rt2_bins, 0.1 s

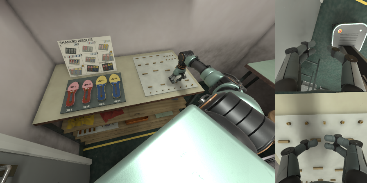R 406 -641 889, 0 0 -100, 37 93 0, 15, tips 0 -17 129, 12 15 131, -12 15 131. L 207 290 774, -3 13 -99, -11 -99 -12, 30, tips 0 24 145, 12 -23 147, -12 -23 147. Base. Head -36 52. Camera 112 -46 1512, 50 -36 -79, -59 -81 0

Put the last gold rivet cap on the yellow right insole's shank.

0 116 113 128 128 128 139 225 128 128 128 128 128 128 128 128 128 128 128 128 128 128 128 194 128 128 128 128 128 128 128 128 128 128 128 128 128 128
